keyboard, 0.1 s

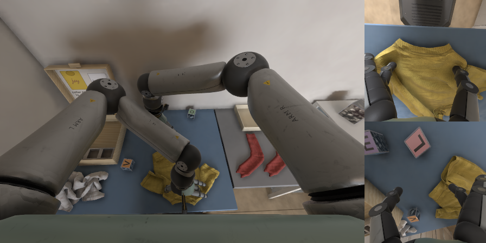R -123 587 385, -5 100 2, 91 6 -42, 99, tips 0 -59 145, 23 100 131, 0 58 147, -23 102 129. L 0 669 129, -1 100 -1, -100 -1 0, 122, tips 0 70 146, 23 -100 131, 0 -70 146, -23 -100 132. Base. Head 0 52. Camera 1507, 0 79 61, 100 0 0

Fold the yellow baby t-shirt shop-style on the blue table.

R> d11 r2 s1 k1 e4 l1 x3 thumb 0 1 0 index 0 -2 2 middle 0 -1 0 L> x1
